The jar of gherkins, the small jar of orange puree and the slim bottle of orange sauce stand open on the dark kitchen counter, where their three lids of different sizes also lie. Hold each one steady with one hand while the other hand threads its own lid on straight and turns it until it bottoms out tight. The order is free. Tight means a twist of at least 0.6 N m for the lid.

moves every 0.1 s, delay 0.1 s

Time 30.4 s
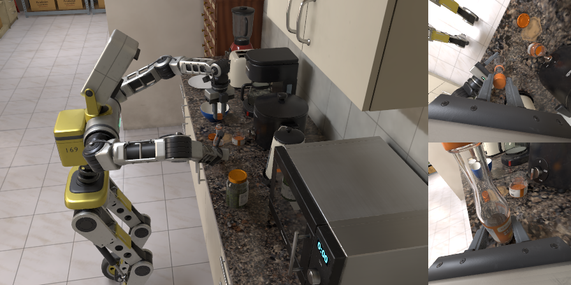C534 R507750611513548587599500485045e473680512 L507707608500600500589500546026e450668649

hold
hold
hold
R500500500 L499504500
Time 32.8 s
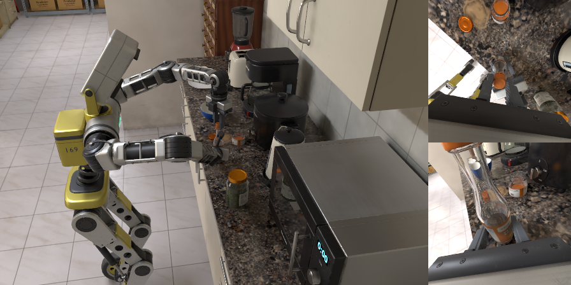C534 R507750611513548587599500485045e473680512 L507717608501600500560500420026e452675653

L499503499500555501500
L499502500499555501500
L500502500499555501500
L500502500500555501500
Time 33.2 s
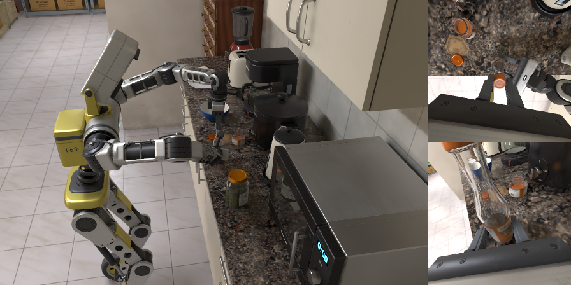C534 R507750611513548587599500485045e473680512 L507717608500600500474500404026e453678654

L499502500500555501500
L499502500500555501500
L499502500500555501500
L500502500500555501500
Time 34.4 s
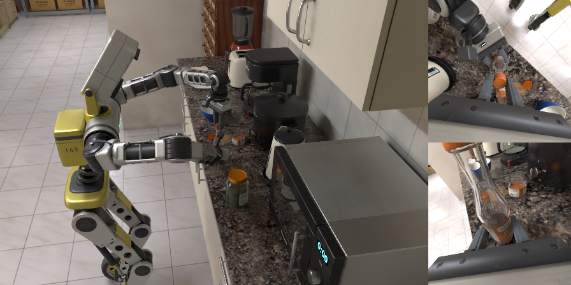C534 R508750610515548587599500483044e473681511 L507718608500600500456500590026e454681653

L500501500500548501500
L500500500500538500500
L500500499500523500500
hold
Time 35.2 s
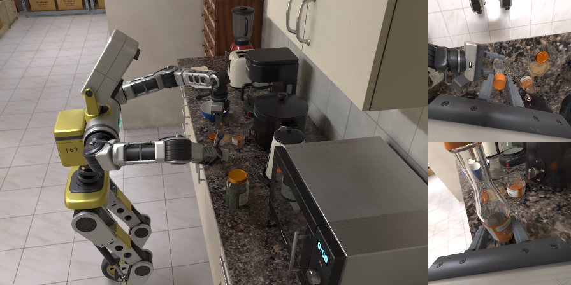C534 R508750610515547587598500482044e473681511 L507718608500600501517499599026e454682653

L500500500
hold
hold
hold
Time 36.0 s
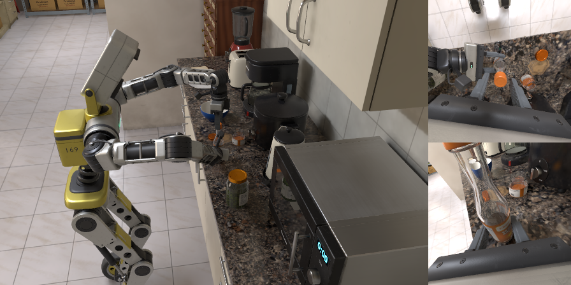C534 R507750611513548587599500485044e473680512 L507715608501600500519500598044e454679652

L498474496495484496500e492481506
L496480494491473493506
R500496500 L495486493488467493500
R500491500 L495489492485465494506
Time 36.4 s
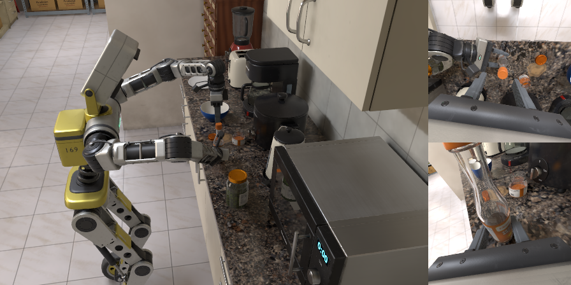C534 R507750611513548587599500485044e473680512 L505705606509599492491509599056e450673658

R500483500 L495491491483464495500
R500480500 L495493492484467496500
R500485500 L497496495490480498500
L499499498496493500500
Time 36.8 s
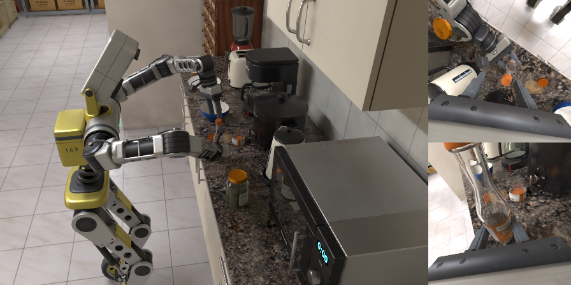C534 R507743611513548587599500485044e471674513 L503701602523595478448531579062e447674667

hold
hold
R499495487500505500500 L498496497492486500506
R498492472500511500500 L496493493483473499511
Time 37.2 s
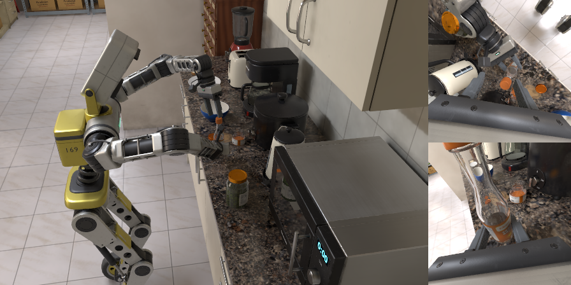C534 R507743610514548587599500484044e471674510 L503701602524594476444534575062e447674668

R496493460501515500500 L494492491479468500500
R495497455501516500500 L494492491477468502506
R495499451500517500500e471545439 L495492491476469503500
R496498450500518500500 L495492492475471504506e489503518
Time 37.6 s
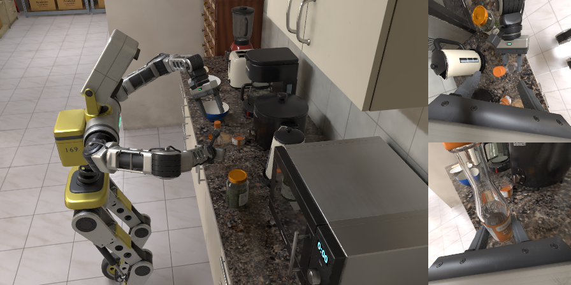C534 R506740595531547583594500465044e465684489 L501698599537586464420549535079e444676675

R496496451500518500500 L495492493474473505500
R496497451500518500500 L495492493474475506503
R496498451500518500500 L495493494478479506500
R496498451500518500500 L496494495482484505500
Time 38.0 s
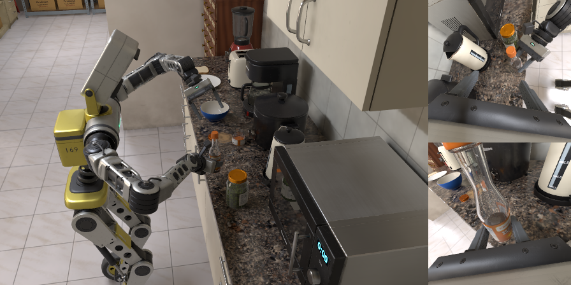C534 R504739570554548569579500438044e444698466 L499694595550571450413544476088e439678683

R496498451500518500500 L498496497487490503500
R496499450501518500500 L499498498492494502500
R498499450501518500500
R500499449500518500500
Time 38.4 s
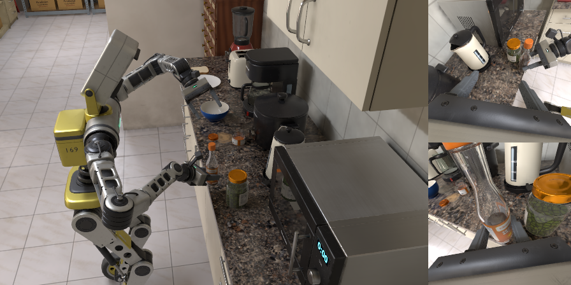C534 R502739548571547552559500419044e426700457 L498693594554564446417534457088e438679685

R504499450500517500500
R507499450500517501500
R514499451500517500500
R520501454500516500500
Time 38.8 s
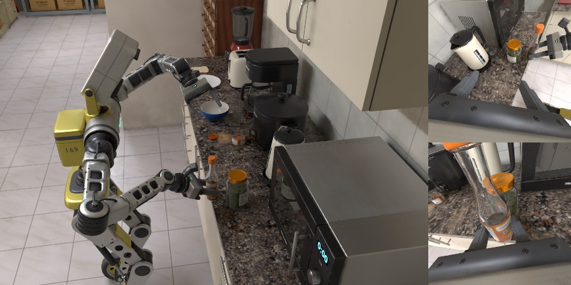C534 R504738526582548532536500407044e413700454 L498693594554564446417534457088e438679685

R530502463500512500500
R538502472500508500500
R544503485
R546503495
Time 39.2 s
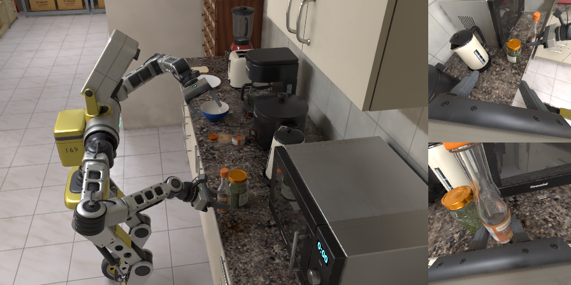C534 R518739511586548519521501402044e419700455 L498693594554564446417534457088e438679685

R547503500e539498512 Le500500500
R547504502500499500500
R543505502500498499500
R536511502
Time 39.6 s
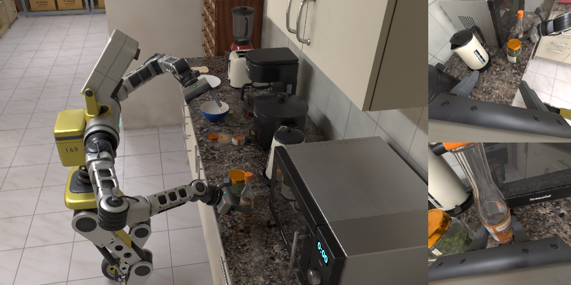C534 R536741511586548519521501402044e432699459 L498693594554564446417534457088e438679685

R523515501
R510518501499499500500
R502516501
R500510501
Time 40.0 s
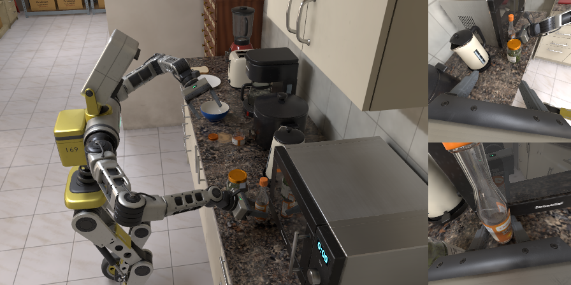C534 R547747511586548520523500403044e441701464 L498693594554565446416534457088e438679685

R500505501
hold
hold
hold
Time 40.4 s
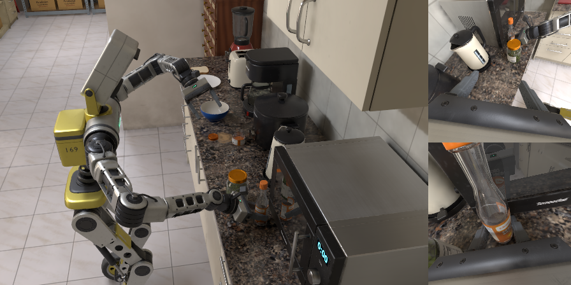C534 R547750511586548520523500403044e442702464 L498693594554564446416534457088e438679685

R500501500500500500524
hold
hold
hold
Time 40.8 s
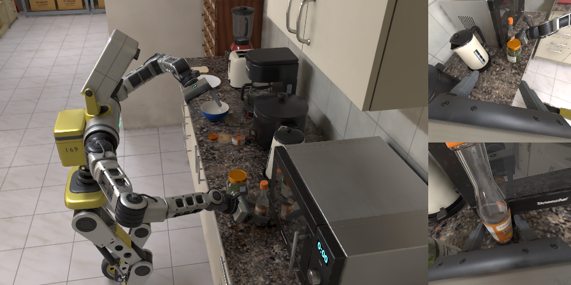C534 R547750511586548520523500403068e442702464 L498693594554564446416534457088e438679685

hold
hold
hold
R495497499 L500503503499498503500
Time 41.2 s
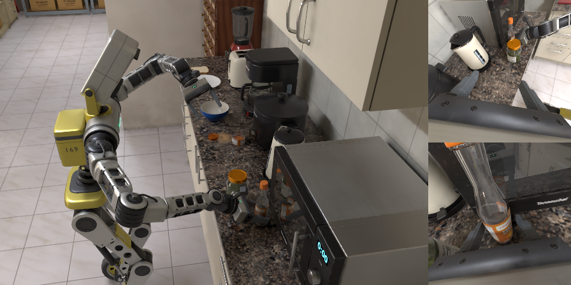C534 R547750511586548520523500403068e442702464 L498693594554564446416534457088e438679685

R490494498 L500506507498495506500
R482489496 L501512514497490511500
R475485495 L501518520496486517497
R467482493499501501500 L501524526494480522500
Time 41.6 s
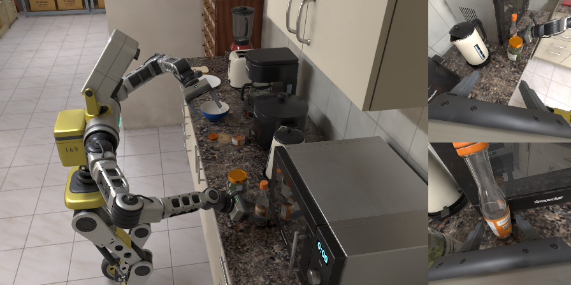C534 R543748511586548520523500403068e438701462 L498696597552568449417525450088e437680686

R462480495498502503500 L502529531494475525500
R460478502494506506500 L502531534495472526500
R459479508489510510503 L502532535495470526497
R459480511487512512500 L502532536496468524500e495501505
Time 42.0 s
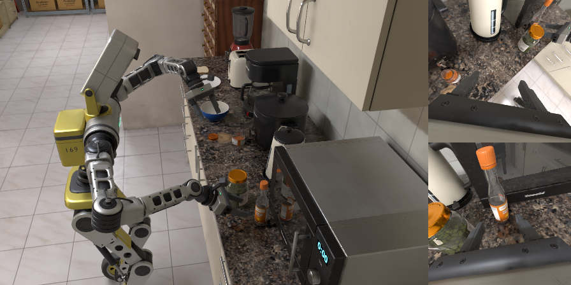C534 R525738509583554511517495402068e425699457 L499709611540582460442489419082e435683689

R459480512486512512500 L501532536498467523500
R459480512486513511500e527487511 L501530535500467522500e499500501
R459479512485514511503 L502532535501466521496e501503500
R459478513485514510500 L502531536502465519500
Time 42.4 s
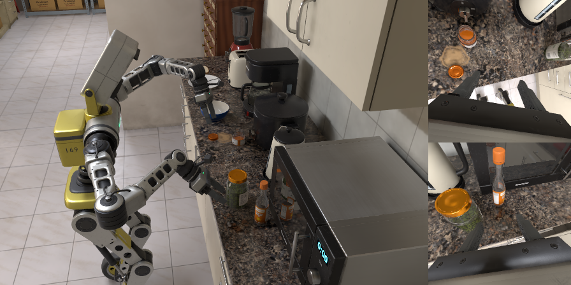C534 R507729514573567485501477403074e435694461 L500723627526593474494475403078e434684690

R458479515485514509500 L501531536504464518500
R459480521486512508500e546463539 L501529534505465516500
R462482528487510506504e540442550 L501528532506467514496
R467487536490508504500e531434560 L501524528507471511500
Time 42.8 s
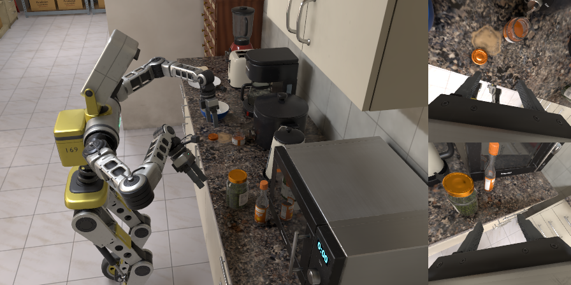C534 R489721522559569459488457411078e453678476 L500736642510599489549485414074e436686689

R472493544494505502500e523440567 L501519523506476508500
R481501551499500500500e515450569 L501513516505483505500
R488507555503497498504e506458567 L500508510503489503500
R495511557507494497500e499467563 L500504504
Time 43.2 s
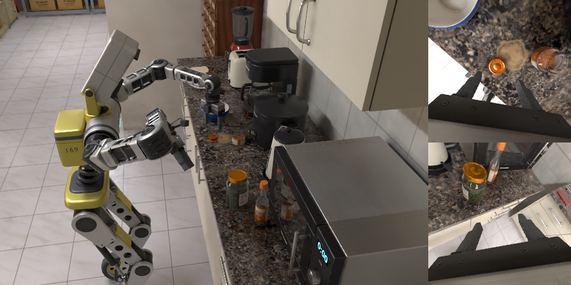C534 R479719542557566452486451414082e459656505 L500744651501600499575499434075e437687687

R500514558509492496500e502482555 L500501501501499500500
R504517559510490495500e508498548
R507519559511488494503e510508543
R509520558512488492500 L500500500
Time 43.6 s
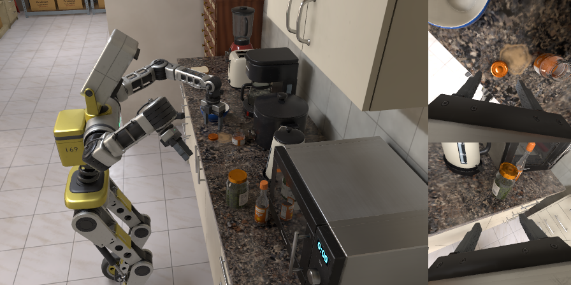C534 R479725566567567468494462408085e462653527 L500744652500600500577500436075e438687687

R511520558513487491500
R512521558513486491500
R514521557513486490503
R515521557513486488500e504521537
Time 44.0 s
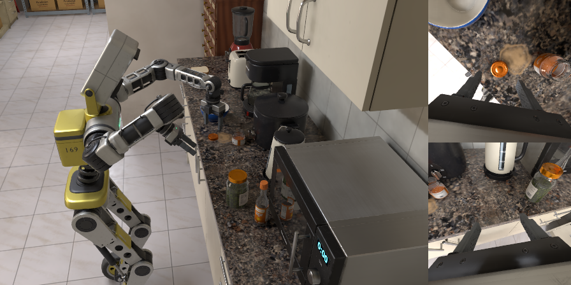C534 R484734590579561493507479403088e465661542 L500744652500600500577500436075e438687687

R515521556513486487500e502523537
R514520554513487487500e501526535
R514519551512488487500
R512516545510489488500e503535524
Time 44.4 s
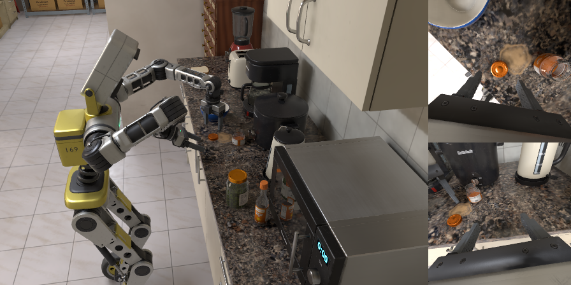C534 R490742613588544518523493403088e466672557 L500744652500600500577500436075e438687687

R509513536508491490500e504534516
R506509525506494493500e503526510
R504506516504496495500e502519506
R502503508
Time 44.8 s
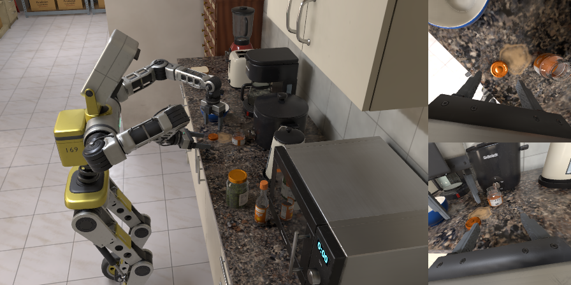C534 R494747627590530531533499406088e467683562 L500744652500600500577500436075e438687687

R500501503501499499500
hold
R500500500
hold
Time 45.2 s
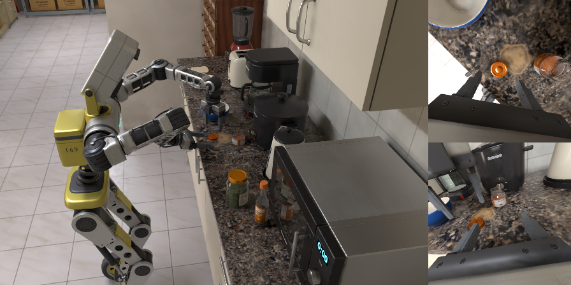C534 R494748628590528533534500406088e467684562 L500744652500600500577500436075e438687687

hold
L500504500
L500509501
L500518501
L501524501
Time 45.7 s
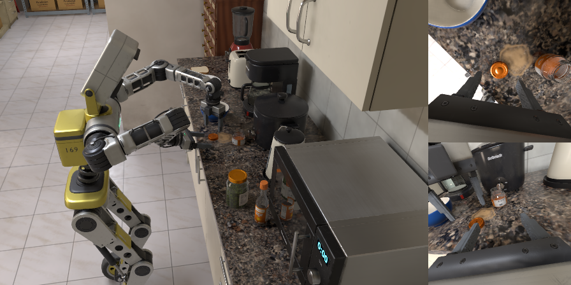C534 R494748628590528533534500406088e467684562 L500748652500600500577500436075e438689688

L501526501500500501500
L500524501
L500518501
L500512501
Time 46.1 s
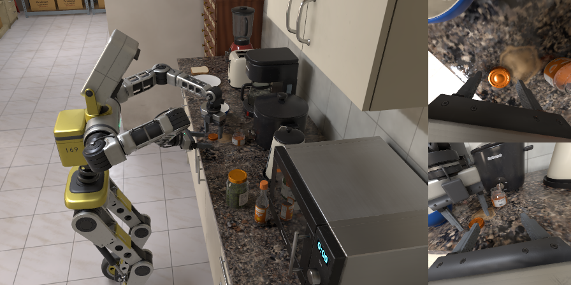C534 R494748628590528533534500406088e467684562 L500758652499600500577500436075e439694687

L500506500
hold
hold
L500499500500500500460
L500500500500500500460
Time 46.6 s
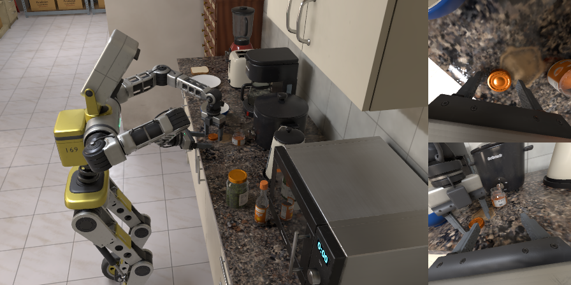C534 R494748628590528533534500406088e467684562 L500760652499600500577500436075e439694687

L500500500500500500460
L500500500500500500460
L500500500500500500490
L500500500500500500490
L500500500500500500490
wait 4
L500496500
L500491500500499500500
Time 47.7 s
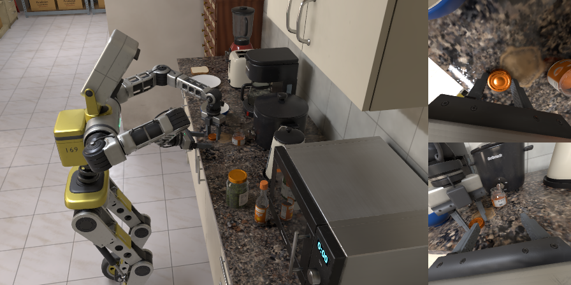C534 R494748628590528533534500406088e467684562 L500760652499600500577500436050e439694687

L501483500500496500500
R501500500 L503477500500490500500
R504500501 L506472501500479500500
R508501503 L508471501500468500500
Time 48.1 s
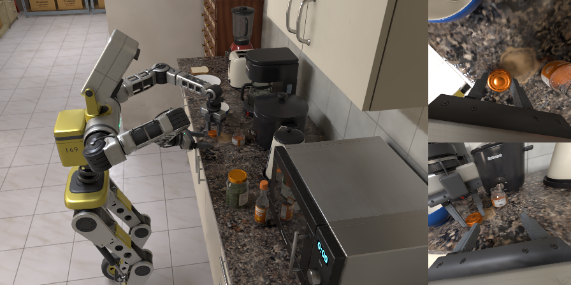C534 R495748628590528533534500406088e467684562 L501752652500600500584500445050e439690687

R516501506 L510472501500461500500
R523502508 L510475501500458500500
R532502511 L510476501500459500500
R538503514e501507501 L509478501500463500500e503486491
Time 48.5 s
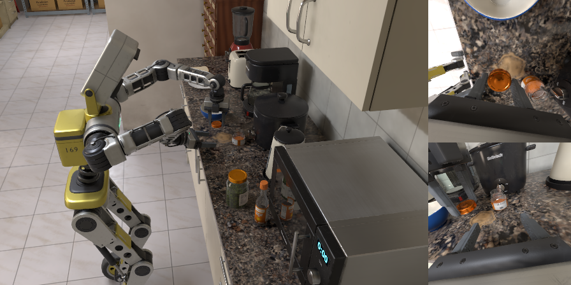C534 R503749631590528533534500406088e468686561 L505740653500600500600500501050e441685683

R543503516e503515499 L508482501500469500500
R544504516500499500489e505524498 L506486501500476500500
R542507514e502522500 L504490500500483500500
R536508513e498519506 L502493500500489500500
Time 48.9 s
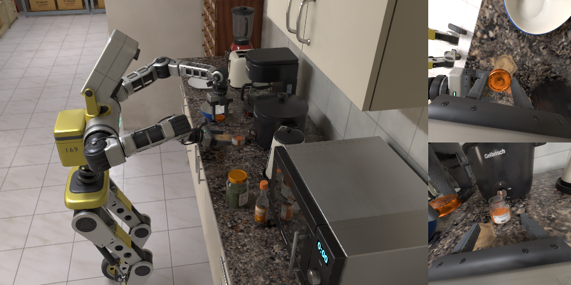C534 R522750638590528533534500406077e469694562 L509732653500600499591500542050e442681680

R528508512 L501497500500495500500
R523507509
R516505506e498516504
R509503504500500500460e500515500
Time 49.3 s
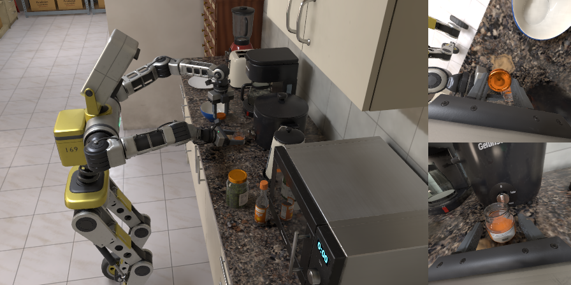C534 R534753642590528533534500406077e468701565 L509731653500600499587500548050e442680680

R504502501500500500460e500507500
R501501501500500500460e500503500 L500500500
R500501500500500500490e500501501
R500501500500500500490
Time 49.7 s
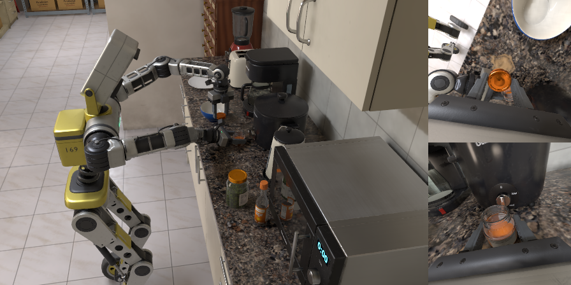C534 R535754643590527533534500406058e468703564 L509731653500600500588500548050e442681680

R500501500500500500490
hold
hold
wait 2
R499498500 L502500497500498500500
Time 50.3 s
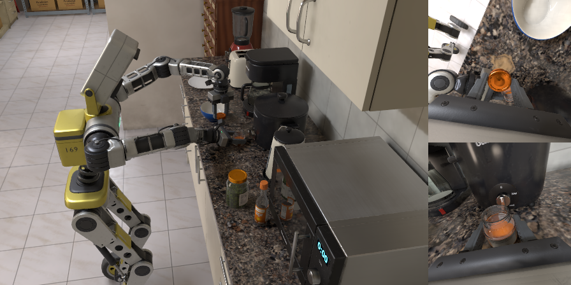C534 R535754643590527533534500406058e468703565 L509731653500600499588500548050e442681680

R497495499 L504500492500497500500
R493489496 L506500484500495500500
R488486492 L509499478500492500500
R481491486 L513499471500490500500
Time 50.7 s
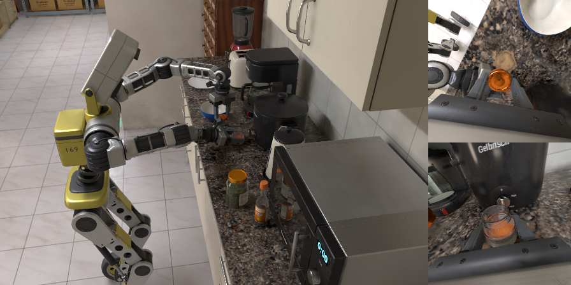C534 R532750641590528533534500406058e469699562 L512731647500600499583500555050e445680675

R476498484 L514501467500489500500
R478504486 L512506470500492499500
R484509490500500500500 L510511478500495499500
R491511494 L506512487
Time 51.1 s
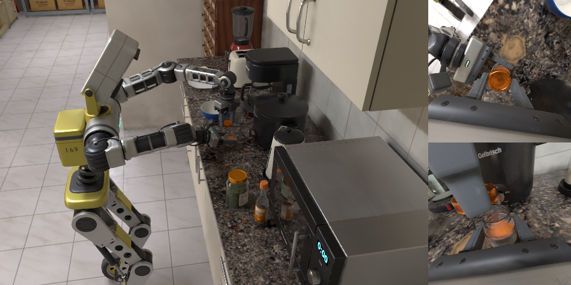C534 R524751636590528533534500406058e471696557 L516733636500600500577500564050e450681666

R496509497 L503509493500499500500
hold
hold
L501500500
